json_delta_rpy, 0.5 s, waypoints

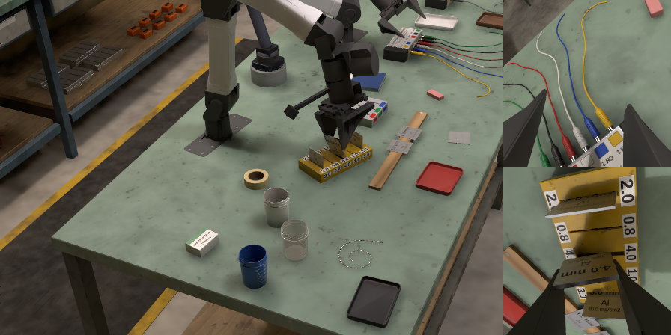R 380 -259 63, 22 2 -97, -94 28 -21, 49. L 285 299 106, 84 -9 -54, -44 -69 -57, 75. Camera 1141 -1483 1016, -52 63 -58, 80 60 -7

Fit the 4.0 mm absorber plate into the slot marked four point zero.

{"right": {"position": {"x": -5.7, "y": 3.1, "z": 0.5}, "rotation": {"roll": -3.9, "pitch": -0.6, "yaw": -0.6}, "grip": 0.52}}
